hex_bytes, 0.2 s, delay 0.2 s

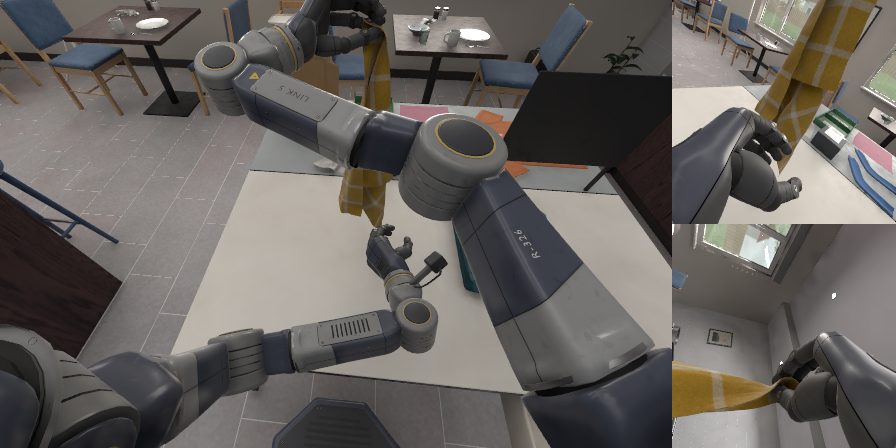R 60 158 501, 99 8 7, -3 -42 91, 0, tips 16 46 121, 22 57 125, 4 54 124, -13 51 121, -28 53 109. L 144 532 379, 48 43 76, 81 10 -57, 28, tips 15 -25 124, 21 -68 125, 4 -68 125, -12 -69 121, -28 -71 110. Base. Head 5 52. Camera 1583, 0 79 61, 100 0 0

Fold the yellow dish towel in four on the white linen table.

7FC7E47BD8467E0802FFF8008008008008008008008008008008008008008008008007FC7FF85E7E3757B52800800800800800800800800800800800800800800800800800800800800
